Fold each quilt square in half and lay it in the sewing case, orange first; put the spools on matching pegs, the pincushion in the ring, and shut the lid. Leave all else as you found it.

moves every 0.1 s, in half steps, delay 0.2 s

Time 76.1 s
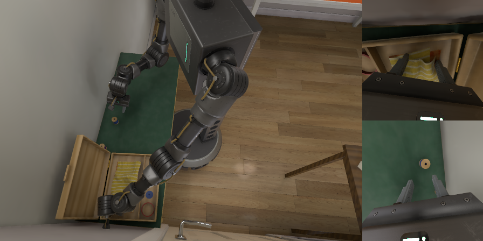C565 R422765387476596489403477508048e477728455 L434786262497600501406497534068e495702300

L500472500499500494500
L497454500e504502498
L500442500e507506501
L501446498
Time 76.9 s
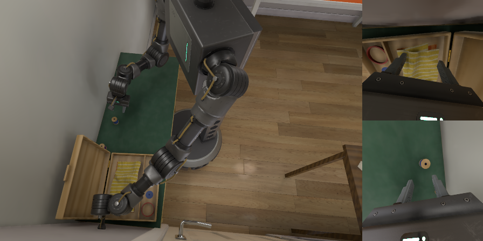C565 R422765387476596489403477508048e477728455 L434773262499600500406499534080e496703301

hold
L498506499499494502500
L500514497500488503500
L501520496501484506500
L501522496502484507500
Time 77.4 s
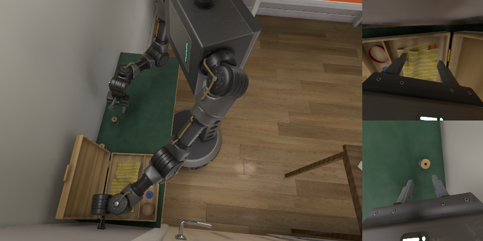C565 R422765387476596489403477508048e477728455 L434773262499600500405499533080e496704301

L503524497502482507500
L501524496502482507500
L501522496501482506500
L501520496501484506500
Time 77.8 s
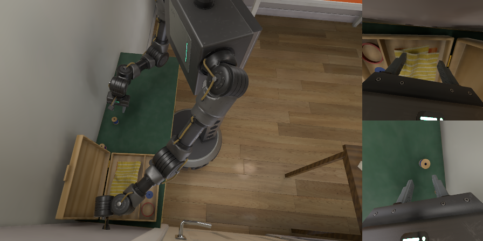C565 R422765387476596489403477508048e477728455 L434777261495600501402495522080e497705301

L501522498501488506500
L500522500
L500522500
L500518500
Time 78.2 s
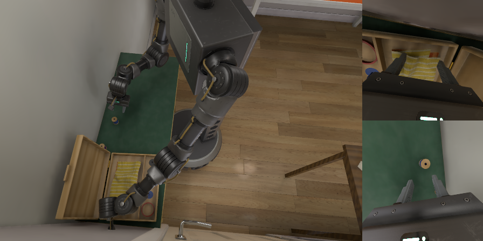C565 R422765387476596489403477508048e477728455 L434782261491600501401491511080e499706301

L499512502
L499504502500500500512
hold
L500502500500500497518
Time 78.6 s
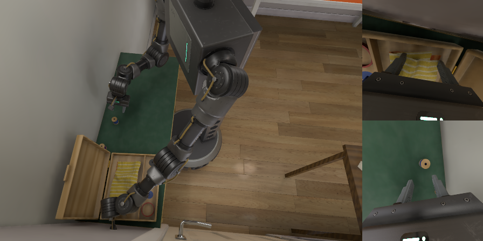C565 R422765387476596489403477508048e477728455 L434785261491600501401491510080e498705301

hold
L503504500498500496500
L503504500499500494500
hold
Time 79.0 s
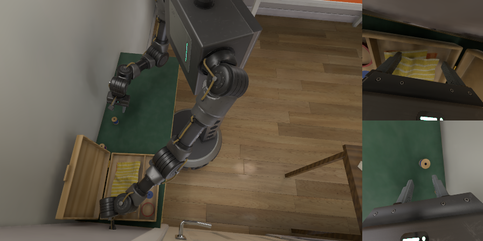C565 R422765387476596489403477508048e477728455 L434785261492600501401492510103e497704301

L500504500
L500502500500500500500
L500502500
hold
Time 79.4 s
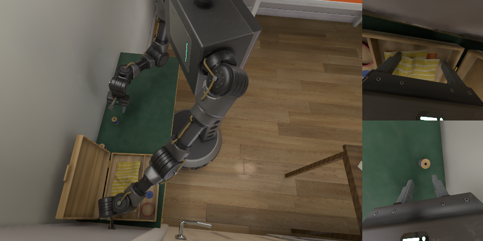C565 R422765387476596489403477508048e477728455 L434786261495600501401495510103e496703300

hold
L500504500500500497500
L500506500498500493500
L500506500499500492500
L500504500499500494500
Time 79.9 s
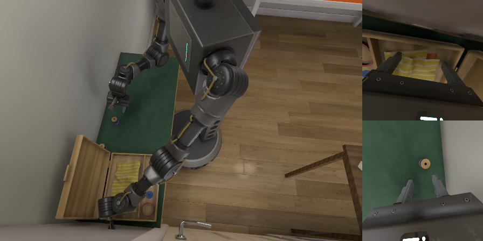C565 R422765387476596489403477508048e477728455 L434786261496600500401496510103e495702300

hold
L500502500
hold
L499502502500500500490
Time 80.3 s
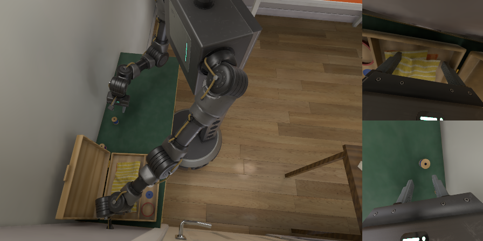C565 R422765387476596489403477508048e477728455 L434787261501600500401501510103e492699299

hold
hold
hold
hold
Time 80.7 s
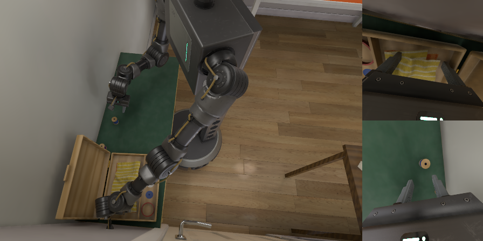C565 R422765387476596489403477508048e477728455 L434787261501600500400501510101e491699299

hold
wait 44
L498500499500500503490
hold
L500502500500500503490
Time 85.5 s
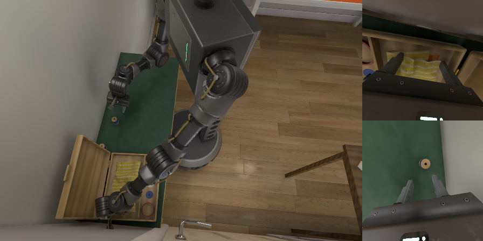C565 R422765387476596489403477508048e477728455 L434787261501600500401501510094e491699299

L500502500502500501490
L500502500500500500490
hold
hold
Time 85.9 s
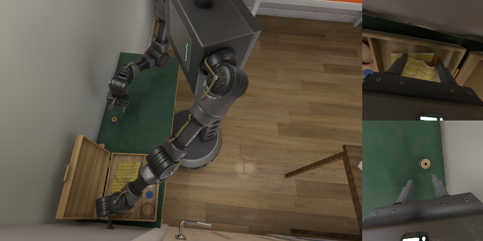C565 R422765387476596489403477508048e477728455 L434786261500600500401500510074e492699299

hold
L499490502500500503500
L500480500502500504500
L501472498501500506500
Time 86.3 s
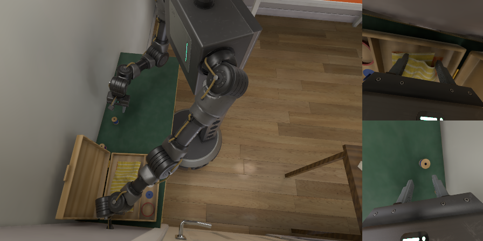C565 R422765387476596489403477508048e477728455 L434786261501600500401501510070e492699299

L504466498
L504456501501500506500
L507448501501500506500
L510452500501500506500
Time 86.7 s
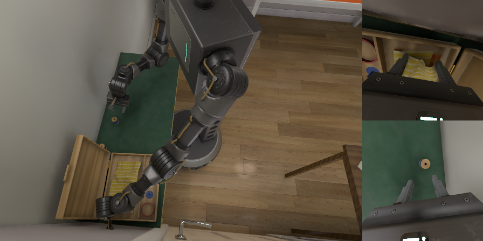C565 R422765387476596489403477508048e477728455 L434782261498600500401498510070e496703301

L508462499501500506500
L506480499
hold
hold
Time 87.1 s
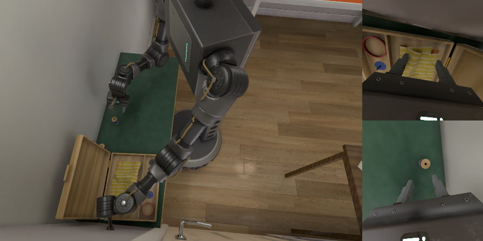C565 R422765387476596489403477508048e477728455 L436772261494600500401493510070e499708304

hold
L505514504500492497472
L512528507499486494500
L517538511501482493500
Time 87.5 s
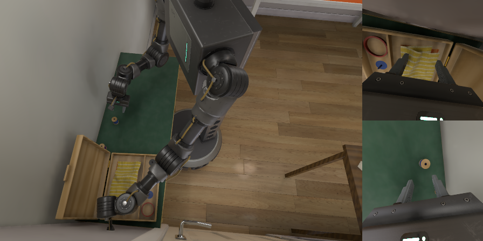C565 R422765387476596489403477508048e477728455 L436772260493600501401493510070e499708305

L516538508501484493500
L511540506499490494500
L505542504
L500536503
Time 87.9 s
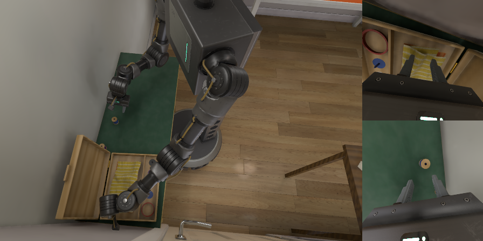C565 R422765387476596489403477508048e477728455 L439779262498600500400498499042e501709305

L500528500
L501514498
L503506500500500500490
L506500499
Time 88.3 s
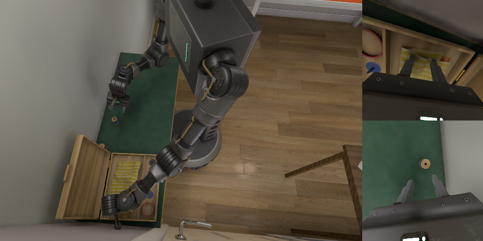C565 R422765387476596489403477508048e477728455 L439786262499600500400499498042e500708304

L510498500500500500480
L511498499
L511500499500500500490
L511500499e511504496
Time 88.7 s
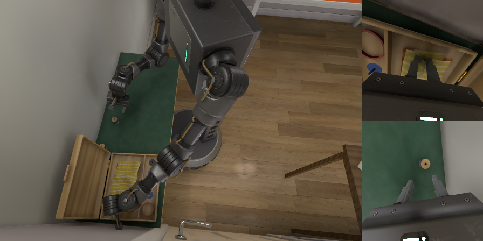C565 R422765387476596489403477508048e477728455 L441786262499600500400499498021e501709304

L513498497500500500497
L511498496
L509498495500500500504
L507498495
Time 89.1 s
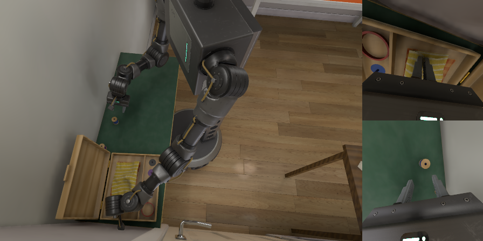C565 R422765387476596489403477508048e477728455 L443786262499600500400499498006e503710304

L507498495500500500511
L505498497
L505494497
L503480500
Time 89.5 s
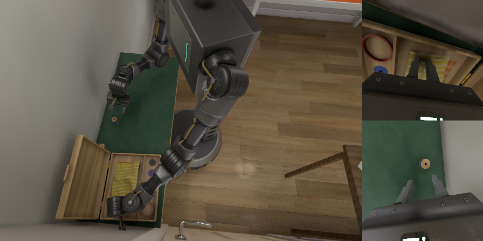C565 R422765387476596489403477508048e477728455 L445785261499600500400499498018e504710303

L500466500500500500513
L494452501
L492448501
L489450501
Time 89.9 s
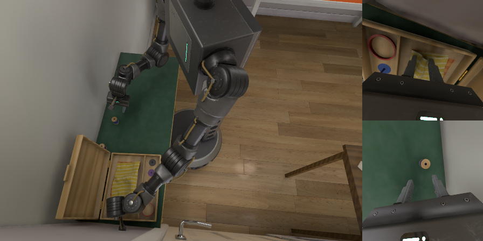C565 R422765387476596489403477508048e477728455 L445781260499600500400499498031e505711304

L486460501
L490474500
hold
hold
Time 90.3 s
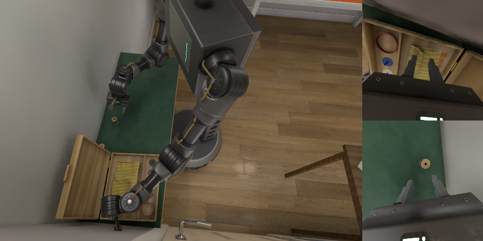C565 R422765387476596489403477508048e477728455 L442772261498600500400498498031e502711306

hold
L517486504
L532472511499500502529
L538472542499496502500
L533478571497494503500
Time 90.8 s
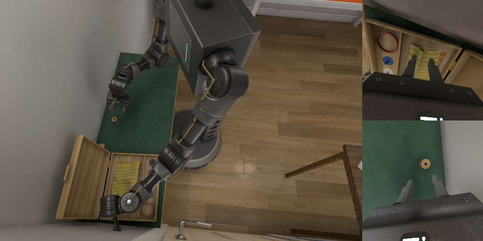C565 R422765387476596489403477508048e477728455 L443770261499600500400499498031e502712307

L527488600495492503500
L521496613492490504500
L522500619491490505500e544540608
L528500618491490508500
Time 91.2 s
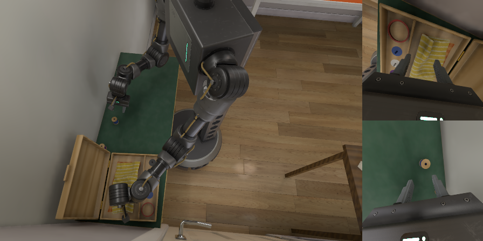C565 R422765387476596489403477508048e477728455 L450765273496600498400496495060e506720324

L532500616491490508500
L536500614491490508500
L540500610491490508500
L540500600492492506500
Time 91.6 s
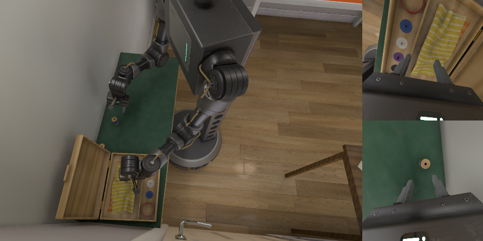C565 R422765387476597489403477508048e477728455 L455765296492599490401491488060e517728344

L534502579493494505500
L525502554496496505500
L513502526
hold
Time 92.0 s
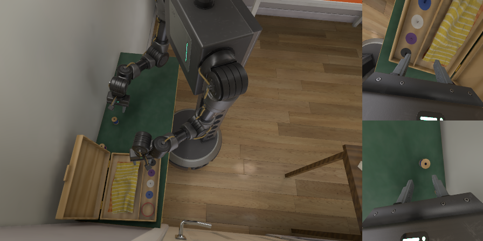C565 R422765387476596489403477508048e477728455 L463765316488598483403485483060e534731353

L499502502
hold
hold
B500500503
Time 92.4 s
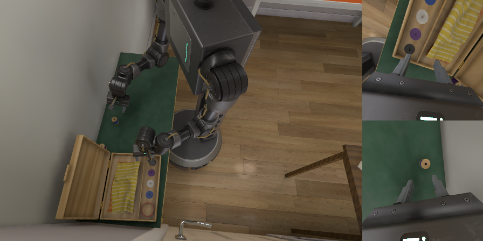C565 R422765387476596489403477508048e477728455 L464765319487598483403484482060e538731354

B500500511
B500500524
L501500498 B500500536
R503500497 B500500547
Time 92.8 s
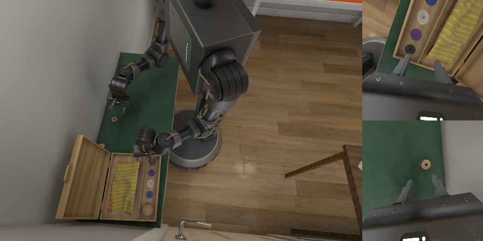C565 R423765386476596489403477506048e476728454 L466765318487598483403484481060e538731354

L504500498500498500500 B500500557
Le496498505 B500500566
B500500571
R501500498 B500500575
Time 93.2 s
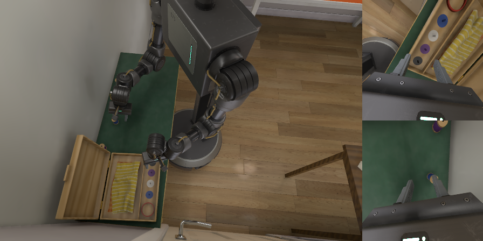C565 R428765371478596486403477493048e471728446 L480765309490598481407484468060e547731355

B500500577
L501498498 B500500578
R500498500 B499500575
B499500571
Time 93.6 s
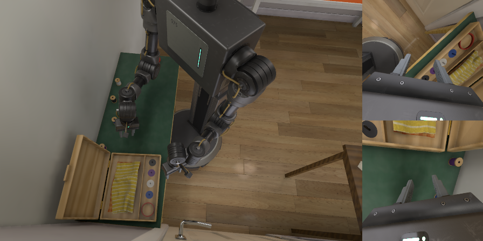C565 R441765348482596481407477472048e466728430 L505765299494598479416484448060e559731359

B500500565
B500500557
B500500547
B500500536
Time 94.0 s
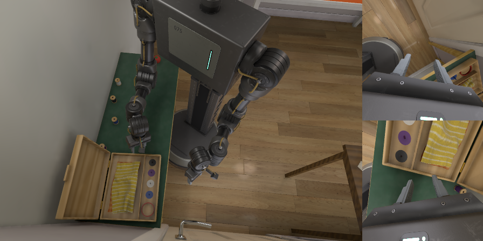C565 R457765329486596478415477453048e465728415 L531765295499598478429484431060e570731366

R499500502 L499500502 B500500524
L497500500 B500500511
R497500503 L496500502
hold
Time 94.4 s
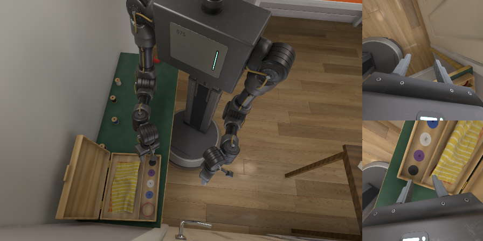C565 R468765320489596476421477443048e465728407 L544765295501598478438484423060e576731370

L498500499500502500500
hold
hold
R500500500
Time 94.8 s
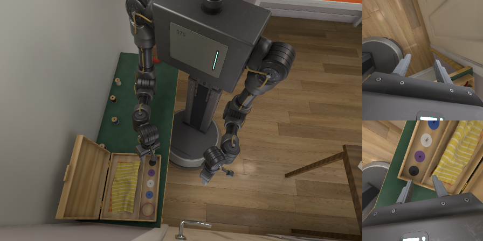C565 R468765320489596476421477443048e465728407 L544765295501598478438484423060e576731370

hold
hold
R487500503497506497500
R472502506494514495500
R458504507491520492500
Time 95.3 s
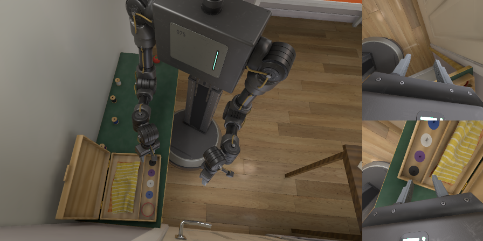C565 R468765320489596476421477443048e465728407 L544765295501598478438484424060e576731370

R452504508488524490500
R453504510489522491500
R453506510489522491500
R446506513488524493500
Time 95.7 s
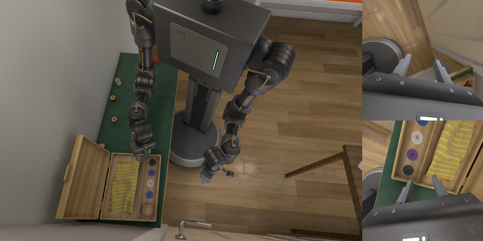C565 R461766321491595472414478454048e464729411 L544765295501598478438484424060e576731370

R435506517485530490500
R427506520485532490500
R421508524483536489500
R423506525485536490500
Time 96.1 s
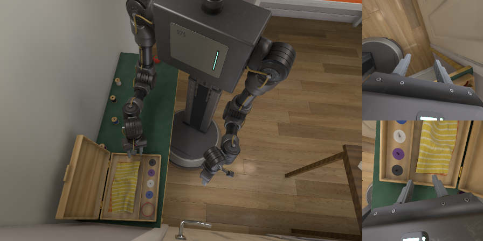C565 R450767324491593465406480471048e464730417 L544765295501598478438484424060e576731370

R423506528485536490500
R425506529485536490500
R423506531484536492500
R423506535485536493500
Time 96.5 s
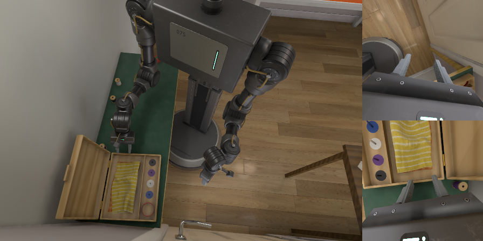C565 R435768329489590458401486497048e467731423 L544765295501598478438484424060e576731370

R427508536488536493500
R438506532491530495500
R450504526493524496500
R453504526493522496500
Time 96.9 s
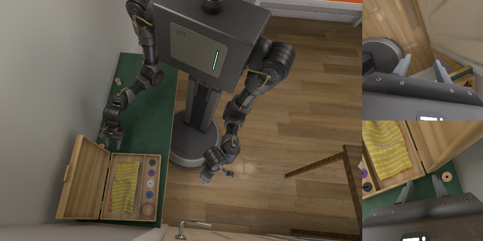C565 R420770336483586452403493523048e471731425 L544765295501598478438484424060e576731370

R454504527494524495500
R460504524495522496500
R468502518496518499500
R481502510497510500500
